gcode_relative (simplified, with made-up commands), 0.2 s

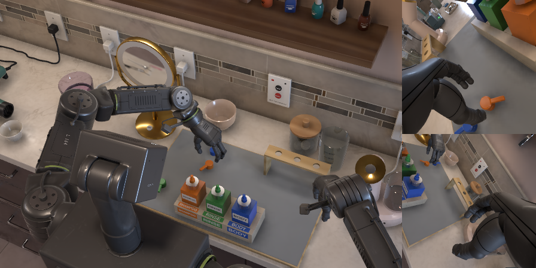R 393 -271 1134, 0 1 -100, 87 50 1, 46, tips 12 10 104, 20 68 105, 5 69 106, -8 34 55, -18 33 50. L 567 109 931, 0 0 -100, 4 100 0, 46, tips 13 -10 105, 20 -68 105, 6 -69 106, -9 -34 55, -18 -33 50. Base. Camera -331 -415 2192, 57 34 -75, 46 -89 -6

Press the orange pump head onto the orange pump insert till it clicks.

T1 G91 G1 X0.0 Y0.0 Z0.0 A0.0 B0.0 C0.0 S46.1
T2 G91 G1 X0.4 Y0.9 Z-16.7 A0.0 B0.0 C0.3 S37.3
T2 M100 (thumb) -0.2 -5.2 0.0
T2 M100 (index) 0.0 3.7 0.0
T2 M100 (middle) 0.0 3.9 -0.5
